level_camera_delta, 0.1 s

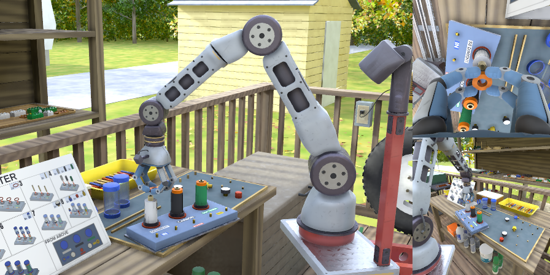R -149 528 1427, 0 100 -1, -88 0 48, 6, tips 19 -8 130, 18 14 130, -18 16 131, -18 -15 129. Base. Camera 670, 0 24 97, 100 -1 0

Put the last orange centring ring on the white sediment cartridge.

R497501495501500500497t499502500i500499500m500494498r500504498 B500500500
